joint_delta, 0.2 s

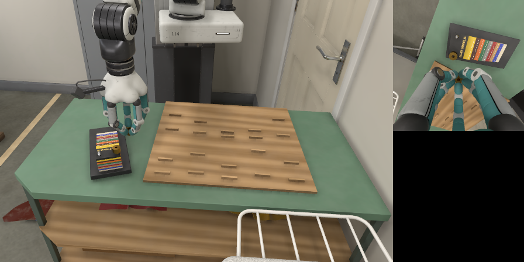R joints 18 48 71 1 61 -166, 690 -200 116, -1 1 -100, -85 53 1, 14, tips 0 -15 146, 15 -5 147, 9 12 147, -9 12 147, -14 -5 147. Torso joints 712. Base. Camera 1319 -119 540, -81 12 -57, 12 99 3

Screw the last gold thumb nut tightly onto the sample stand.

R530566391497539482486t500508495i486505492m493489493r507489493l514507492
